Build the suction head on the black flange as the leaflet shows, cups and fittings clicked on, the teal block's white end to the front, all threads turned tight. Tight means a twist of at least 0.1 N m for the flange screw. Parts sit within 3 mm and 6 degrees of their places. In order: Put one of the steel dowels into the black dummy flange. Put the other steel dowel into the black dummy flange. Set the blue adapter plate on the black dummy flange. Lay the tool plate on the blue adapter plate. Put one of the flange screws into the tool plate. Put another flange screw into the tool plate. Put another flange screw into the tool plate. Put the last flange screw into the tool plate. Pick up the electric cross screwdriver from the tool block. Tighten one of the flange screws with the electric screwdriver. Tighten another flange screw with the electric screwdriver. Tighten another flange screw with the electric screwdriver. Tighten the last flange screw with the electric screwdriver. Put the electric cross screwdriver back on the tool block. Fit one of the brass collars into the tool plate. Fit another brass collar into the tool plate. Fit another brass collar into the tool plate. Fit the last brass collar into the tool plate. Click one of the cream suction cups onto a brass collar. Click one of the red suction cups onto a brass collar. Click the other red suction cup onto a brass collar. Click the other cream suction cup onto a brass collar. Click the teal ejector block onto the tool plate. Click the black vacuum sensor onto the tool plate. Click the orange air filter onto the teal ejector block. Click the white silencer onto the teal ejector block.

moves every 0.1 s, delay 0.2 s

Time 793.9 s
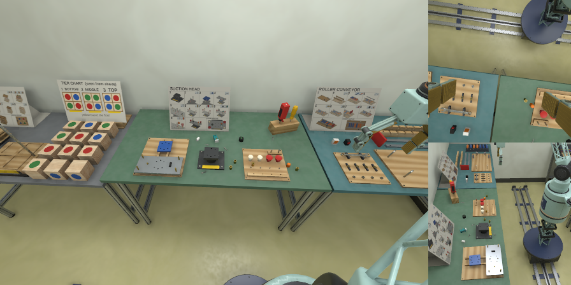C547 R661634359500600500400500505176e607465297

hold
R500502500
R500506500e500506500
R500512500e500513500
R500518500e500519500
R500523500e501521501
R500526500e502523502
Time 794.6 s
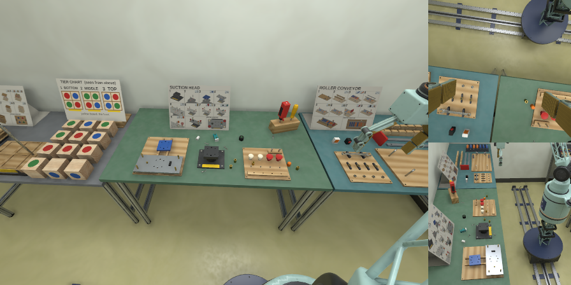C547 R661635359500600500400500505176e607466297

R500525500e501522502
R500522500e500521500
R500520500e499520499
R500520500e499521499
R500521500e500521500
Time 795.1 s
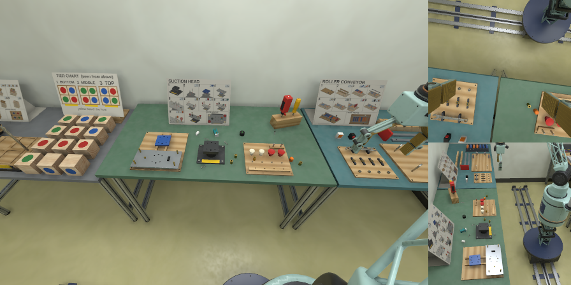C547 R661636359500600500400500505176e607466298

R500520500e500520500
R500520500e500520500
R499521500e500521500
R500521500e499521500
R500521500e500521500
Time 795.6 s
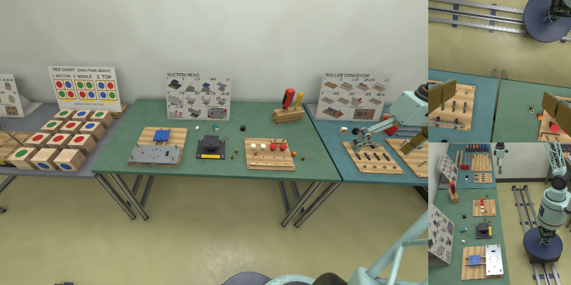C547 R661636359500600500400500505176e607466298

R500519500e499520499
R500520500e499520499
R500521500e500521500
R500520500e499520499
R500515500e497519497
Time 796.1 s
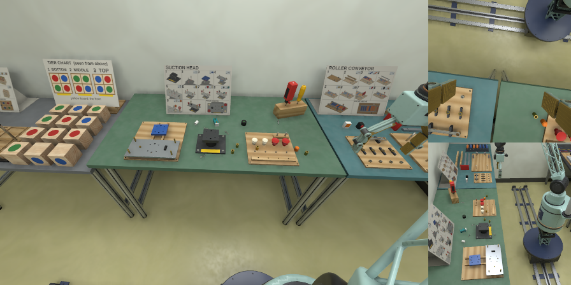C547 R661636359500600500400500505176e607466298

R500508500e497512497
hold
hold
hold
hold
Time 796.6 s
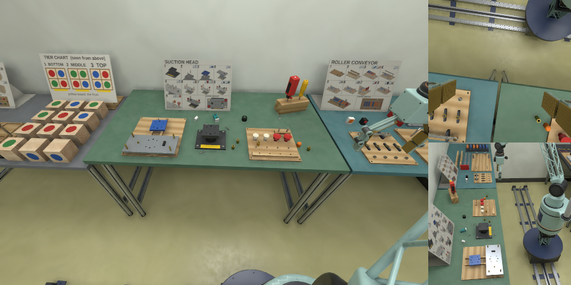C547 R661634359500600500400500505176e607465297

hold
R499496501
R496492503500499500486
R486491512500497500500
R475495523500495500465
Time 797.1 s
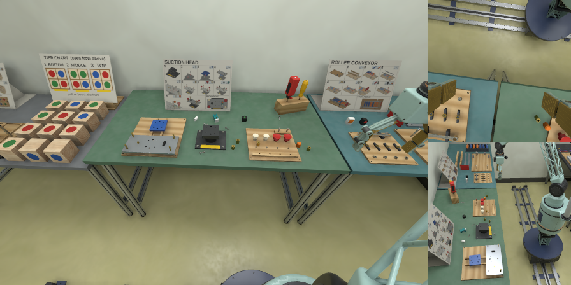C547 R659632360500600500400500504175e606465296

R465496534500493500500
R459495540500491500463
R454495543500490501500
R452497544500490501468
R452498545501490501500
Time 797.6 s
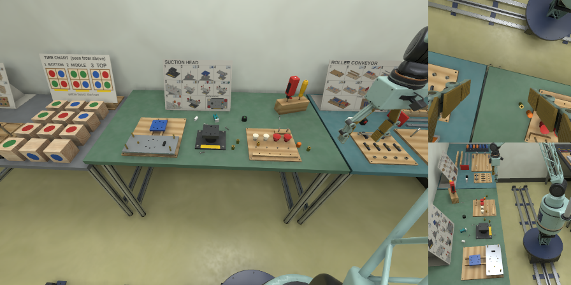C547 R641630377501600499400501491119e595465304

R452500544501490502465
R453501544501490502500
R452502545502490502468
R451503545502490502500
R452505545502490502465
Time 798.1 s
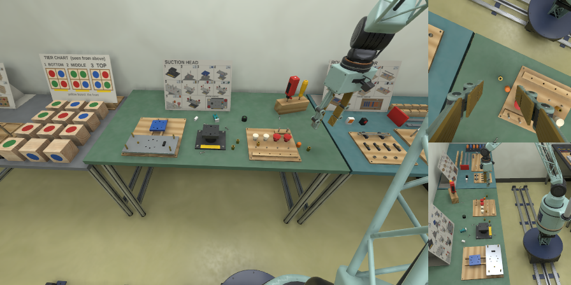C547 R616629401502600498404501472066e583469317

R452507545501490502500
R454512543501490502478
R464529534502492502500
R476545523502495502500
R489549512
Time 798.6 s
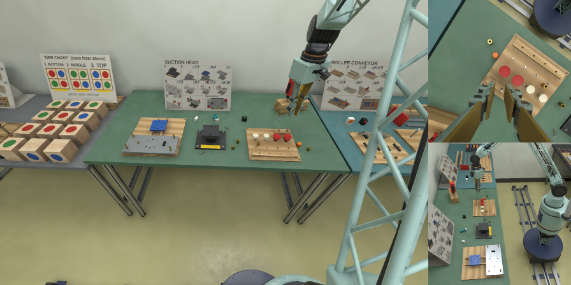C547 R592635423502600498410500456022e573478334

R497543504
R501530499
R501518499
R500507499
R500503499
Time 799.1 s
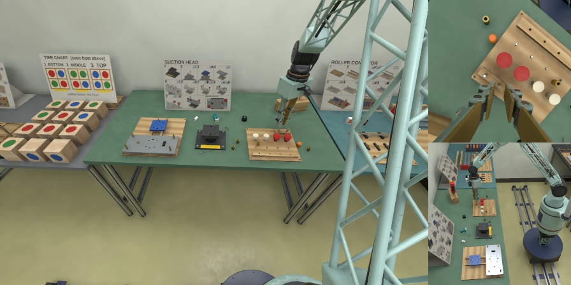C547 R589655426500600499411499455022e573487344

hold
R501500500
hold
hold
R500504500
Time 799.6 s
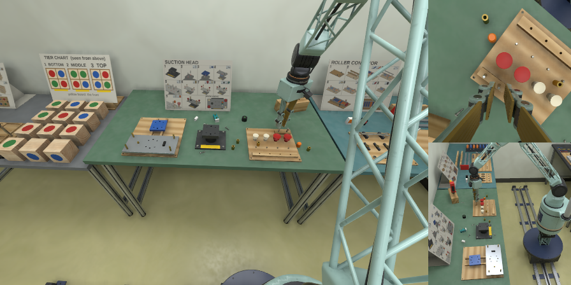C547 R589655426500600500411500455022e574487344

R500508501
R500514501500499500500
R501516501
R501515500
R500511500
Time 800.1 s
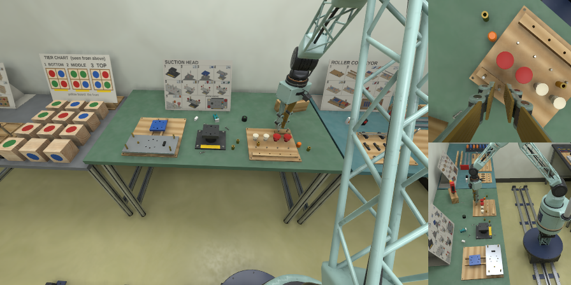C547 R589661426500600499411499454022e574490347

hold
R500501500
hold
R500500500500500500478
hold
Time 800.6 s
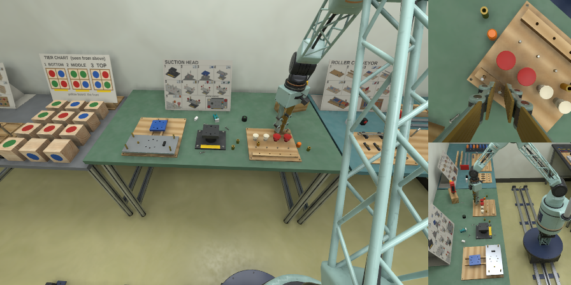C547 R589663426500600500411500454022e575491348

hold
hold
hold
hold
hold
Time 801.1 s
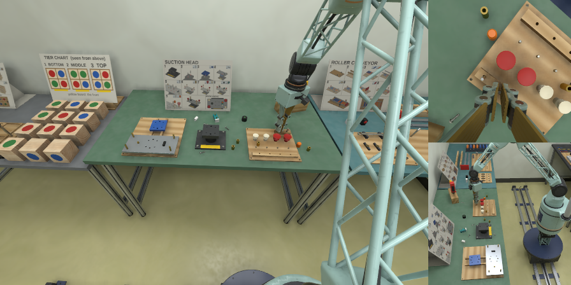C547 R589663426500600500411500454007e575491349

hold
R500495500
R500489500
R500482500
R497479500
R485479497500498500500
R469480494500495500500
R453484490500493499500
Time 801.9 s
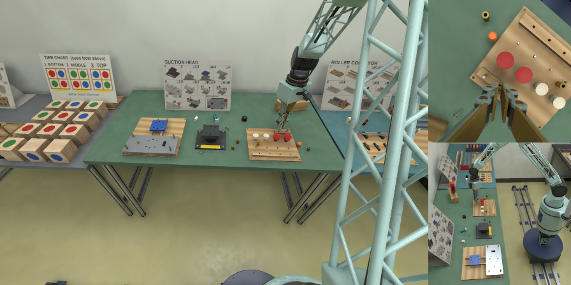C547 R588655426500600500411500454007e572486343

R444485488499491499500
R440487487499490500500
R439488487499490501500
R437489487499490502500
R437491487499490502500
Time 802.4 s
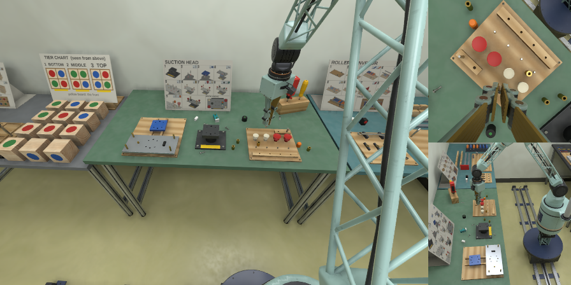C547 R561647420502600501420502441007e555478336

R437492487499490502500
R437494487499490502500
R437495487498490502500
R436496487499490503500
R438497487499490503500
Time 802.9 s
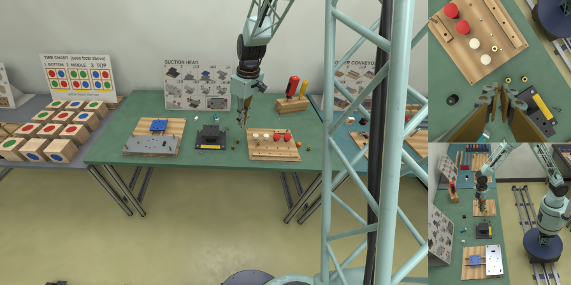C547 R528643413502600501432502427007e537475329

R442498487499490502500
R452503490499492502500
R464507493499495502500
R481510497499497503500
R494510499
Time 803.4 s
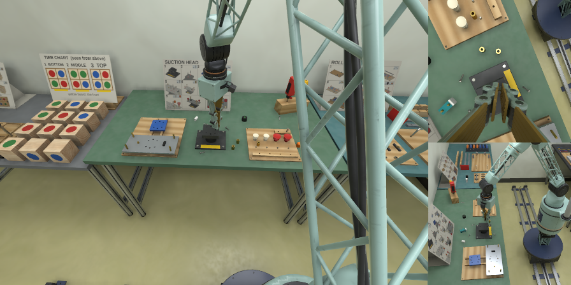C547 R498642407502600501445502417007e522475327

R501507501500500502500
hold
hold
hold
R500501500
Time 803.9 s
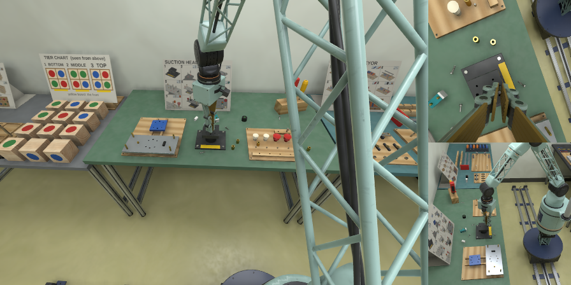C547 R495645406500600500446500416007e522476328

R500502500
R501503500
R501504501
R501504501
R500505500
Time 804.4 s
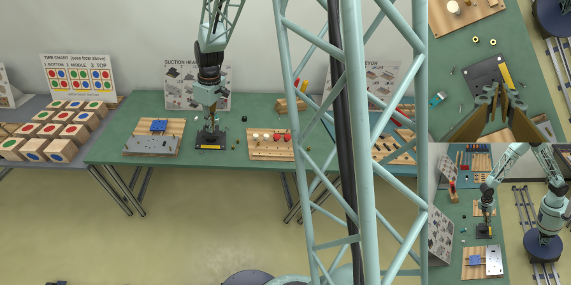C547 R496647406500600500446500416007e522477329

R500505499
R500507500
R500506500
R500505500
R500505500
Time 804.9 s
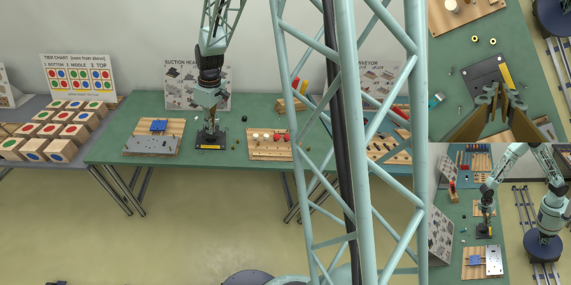C547 R496649407500600500446500416007e521478331

R500503500
R500500500
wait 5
R500500500500500500511
hold
hold
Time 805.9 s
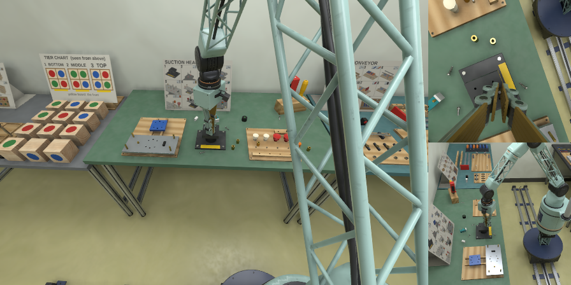C547 R496650406500600500446500416007e521479331

hold
hold
R500496500
R501490500
R507482501500501500500
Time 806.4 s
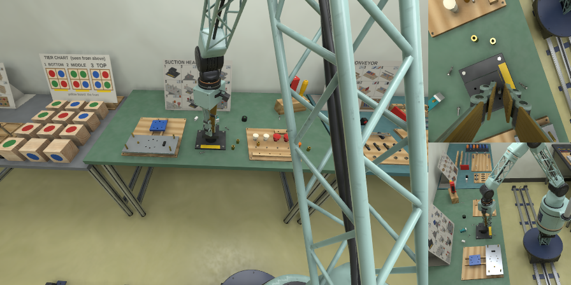C547 R496650406500600500446500416018e521478331

R515478503500502500500
R532481506500505500500
R550487509499507500500
R562491511499509500500
R565492512500509500500
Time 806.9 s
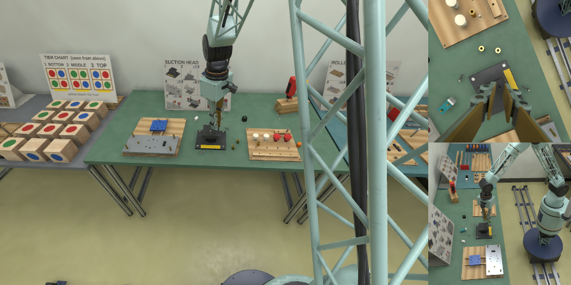C547 R509641409500600500441500419018e530474327

R565494512500509499500
R566497512500510498503
R566500512500510498500
R566502512500509498500
R567506513500509498500
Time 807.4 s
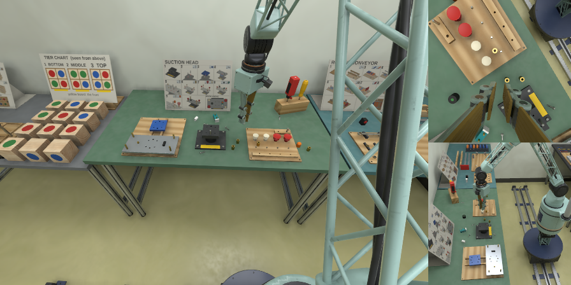C547 R547638416498600500426499432021e549473329

R566509513500510498500
R566511512500510498500
R565513512501509497500
R563516512501509497500
R560516511501509498500
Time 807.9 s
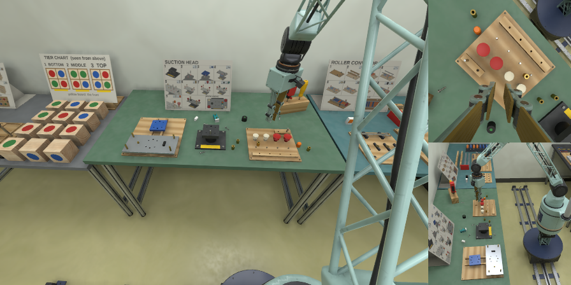C547 R578642421498600499417498445021e567479335

R549519509501507498500
R535523506501505497500
R517522504
R506517502
R500509501
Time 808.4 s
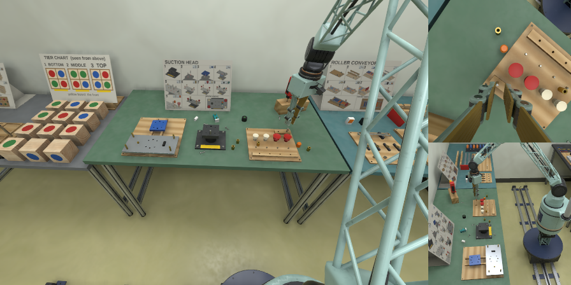C547 R600653425498600499411498454021e580487343

R499504500
hold
hold
R499503500500500500500
R499508500
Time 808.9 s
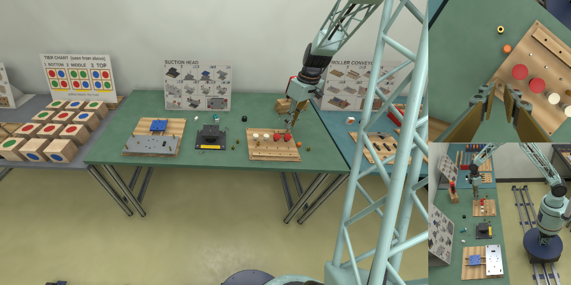C547 R600655426500600500411500454021e580488344

R500514500
R500517500
R500515500
R499511500
R500505499
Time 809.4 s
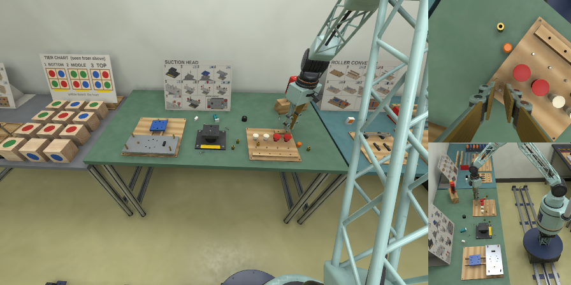C547 R600662426500600500411500454021e581491347

hold
R500500500
R499500501500500500479
R500500500
hold
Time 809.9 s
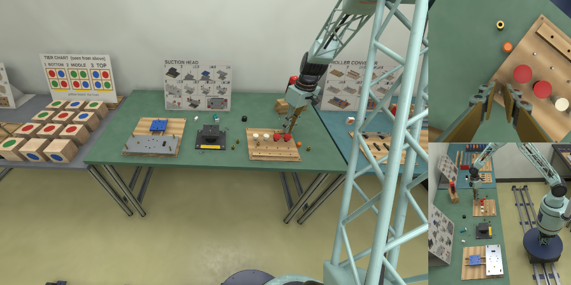C547 R600663426500600500411500454021e581492348

hold
hold
hold
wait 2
R500494500
R500488500
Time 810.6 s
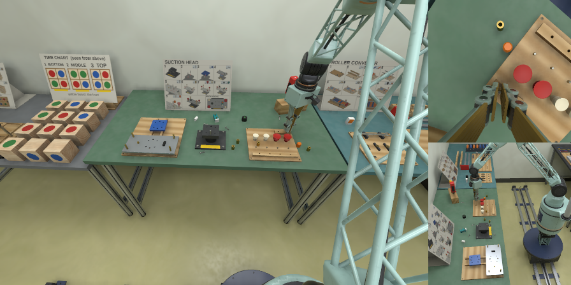C547 R600663425500600500411500454007e581492348

R499480500
R496478500
R480478500499497500500
R462481499499494500500
R446485498500492500500
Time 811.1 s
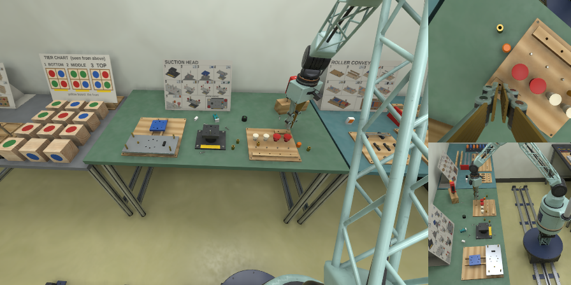C547 R597653425500600500412500453007e578487343

R437486498500491500500
R433487498500490501500
R433489497499490501500
R433490497499491502500
R432490498499491502500
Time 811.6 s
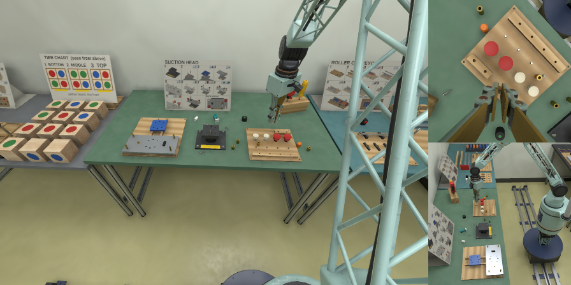C547 R568647424502600501420502440007e559480338

R432492498499490503500
R432494498499490503500
R432495498500490502500
R432496498500490502500
R433497498500490502500
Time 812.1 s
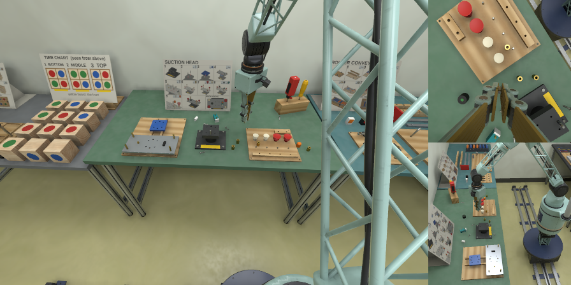C547 R532642423502600500432501427007e539479335

R436499498499491503500
R446501498499493502500
R459505499500494502500
R477510500
R493512500
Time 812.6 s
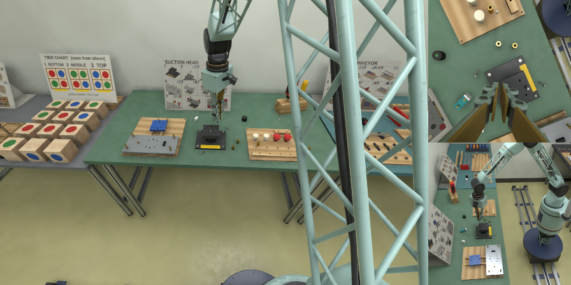C547 R498642422502600500445501416007e523481335

R501508500
hold
hold
hold
R500501500
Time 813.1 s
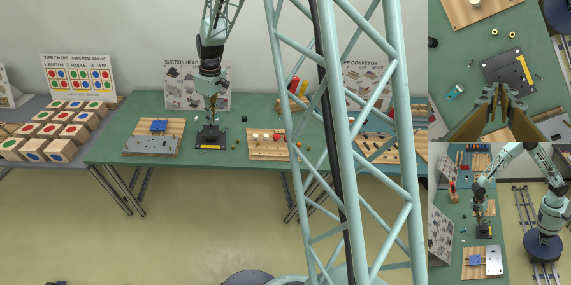C547 R496645421500600500446500416007e522483336

R500502500
R500503500
R500505500
R500505500
R500506500
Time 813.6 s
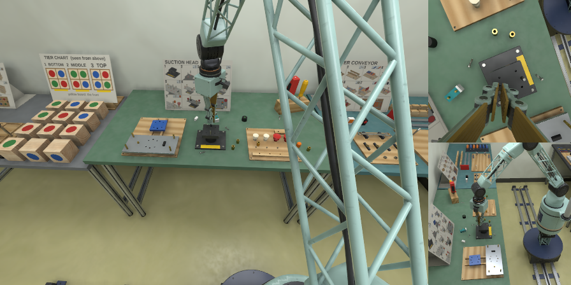C547 R496646422500600500446500416007e522483337

R500505500
R500506500
R500505500
R500505500
R500505500
